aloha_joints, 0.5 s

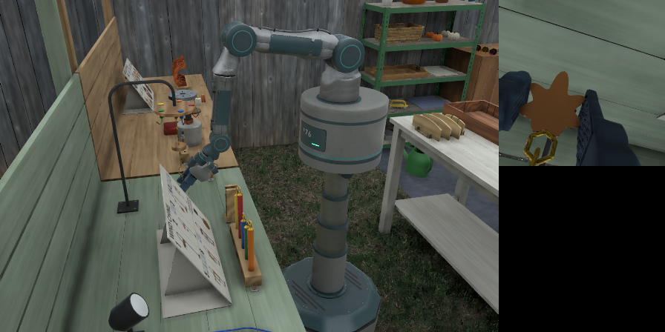R joints 18 74 100 5 -33 -1, 639 -203 868, 59 -24 -77, 38 93 0, 50. Torso joints 426. Base. Camera 1190 1118 1676, -49 -75 -45, -83 56 -2
[0.306, 1.283, 1.738, 0.091, -0.573, -0.012, 0.56, 0.426, 0.000, 0.000, 0.000]

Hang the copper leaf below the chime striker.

[0.297, 1.283, 1.737, 0.105, -0.572, -0.017, 0.72, 0.426, 0.000, 0.000, 0.000]
